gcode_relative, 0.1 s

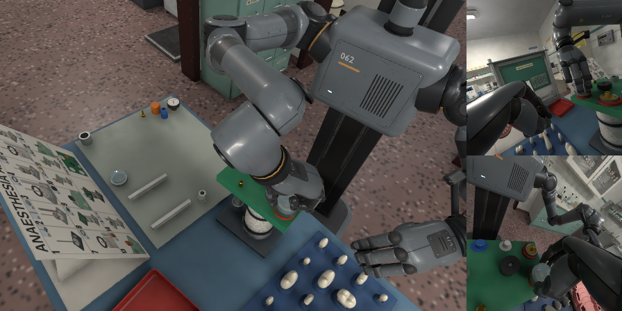R 538 28 244, 0 0 -100, -69 72 1, 36, tips 17 20 124, 26 72 125, 6 73 125, -13 40 67. L 529 178 236, 23 -53 -82, -84 32 -44, 0, tips 15 -38 123, 24 -49 124, 6 -50 124, -13 -51 121. Base. Camera 849 100 723, -53 -35 -77, -62 78 7

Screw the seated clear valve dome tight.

T1 G91 G1 X0.0 Y0.0 Z0.0 A0.1 B-0.1 C-5.5 S21.8
T1 M100 (thumb) 0.0 4.2 -0.9
T1 M100 (index) 0.0 -5.4 -1.0
T1 M100 (middle) 0.0 -3.7 0.1
T1 M100 (ring) 0.0 0.3 -1.0
